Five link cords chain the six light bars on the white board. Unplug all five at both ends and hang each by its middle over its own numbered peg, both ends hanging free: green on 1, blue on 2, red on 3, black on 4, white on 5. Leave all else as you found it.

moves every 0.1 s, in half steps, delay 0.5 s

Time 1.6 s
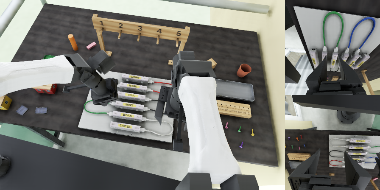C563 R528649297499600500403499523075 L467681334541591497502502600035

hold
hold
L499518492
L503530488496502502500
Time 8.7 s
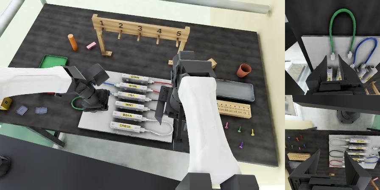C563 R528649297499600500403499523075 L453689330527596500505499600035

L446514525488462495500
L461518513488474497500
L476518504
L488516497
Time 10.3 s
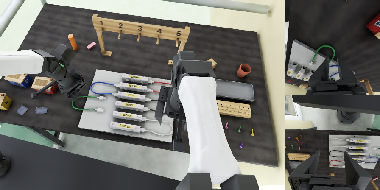C563 R528649297499600500403499523075 L429692343532595505447513584026

hold
hold
hold
hold
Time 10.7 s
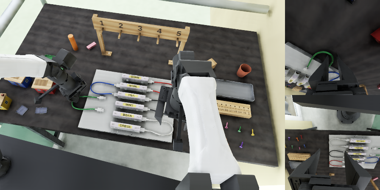C563 R528649297499600500403499523075 L428698343531595507442513581026

hold
L501494492502504504500
L509472493508510505500
L516448501519516512500
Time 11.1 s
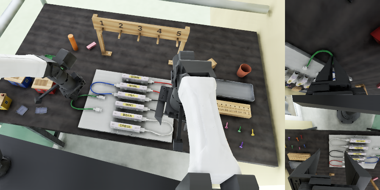C563 R528649297499600500403499523075 L429698344531595508442512581003

L527426510531522515500
L535406515542528522500
L542394518551534528500
L550382518557538535500
L555378513562542539500
L560376515566542541500
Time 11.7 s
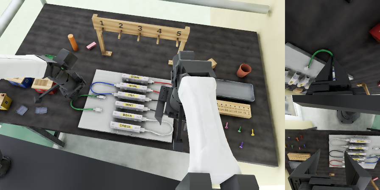C563 R528649297499600500403499523075 L429695343528596510445507583003

L562380521566544541500
L565394531564544543500
L568406542562544545500
L567420558562542543500
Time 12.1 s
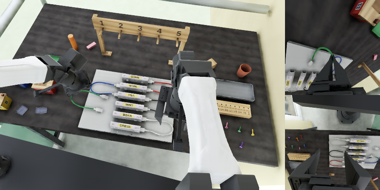C563 R528649297499600500403499523075 L435681345515594530463477590003

L561436575558540543500
L550448596556536541500
L542456613552534540500
L537464631547530534500
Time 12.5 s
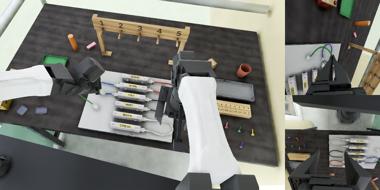C563 R528649297499600500403499523075 L445663348504580559496441580003

L534470644543526528500
L532480644534522523500
L532486634527518516500
L526492616521512510500
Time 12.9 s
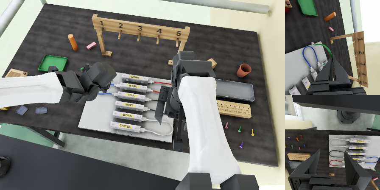C563 R528649297499600500403499523075 L455651360505557582530421553003

L518502597514508505500
L510510573
L507516554
L505516534
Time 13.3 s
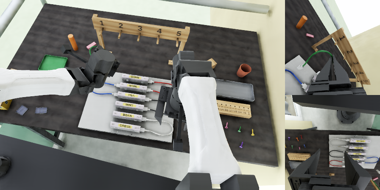C563 R528649297499600500403499523075 L461646382512536593552418525003

L506514520502500500500
hold
hold
hold
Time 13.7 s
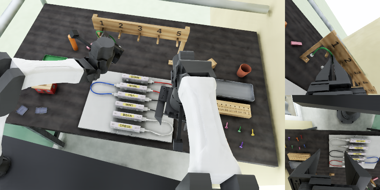C563 R528649297499600500403499523075 L464646398515528595557419515003

hold
hold
hold
hold
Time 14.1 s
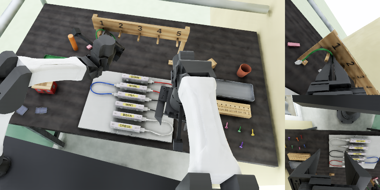C563 R528649297499600500403499523075 L465647402515528595557419514003

hold
hold
hold
hold
